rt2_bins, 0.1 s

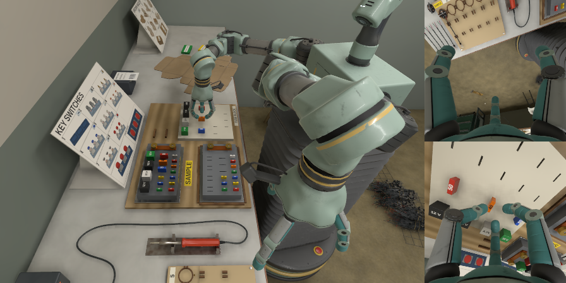R 456 -247 74, 0 0 -100, 18 98 0, 31, tips 0 -24 146, 20 12 147, -20 12 146. L 430 437 354, 0 0 -100, 0 -100 0, 142, tips 0 82 147, 71 -41 147, -71 -41 147. Base. Camera 617 605 754, -17 -69 -70, -98 21 4

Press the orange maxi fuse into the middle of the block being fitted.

0 128 128 128 128 128 128 198 128 128 128 128 128 128 128 128 128 128 128 128 128 128 128 0 128 128 128 128 128 128 128 128 128 128 128 128
